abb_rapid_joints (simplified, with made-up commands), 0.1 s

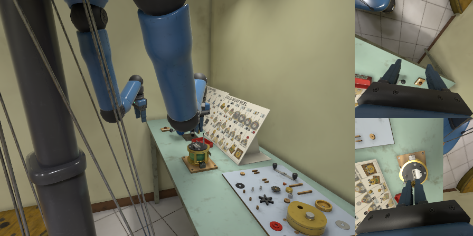R joints -38 25 84 0 -109 -29, 472 95 184, 0 0 -100, -93 38 0, 11. L joints 43 7 105 0 -104 -45, 390 505 163, 11 10 -99, 2 99 10, 64. Torso joints 787. Base. Camera -166 -581 527, 58 76 -30, 79 -61 -3
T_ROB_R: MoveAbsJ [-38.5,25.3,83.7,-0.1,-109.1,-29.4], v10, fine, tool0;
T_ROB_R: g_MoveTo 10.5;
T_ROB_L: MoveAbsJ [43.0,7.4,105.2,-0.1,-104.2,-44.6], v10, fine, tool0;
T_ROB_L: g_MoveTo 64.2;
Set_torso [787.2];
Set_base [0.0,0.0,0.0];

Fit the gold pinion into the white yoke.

T_ROB_R: MoveAbsJ [-38.9,24.9,80.4,-0.2,-105.5,-29.1], v150, fine, tool0;
T_ROB_R: g_MoveTo 7.7;
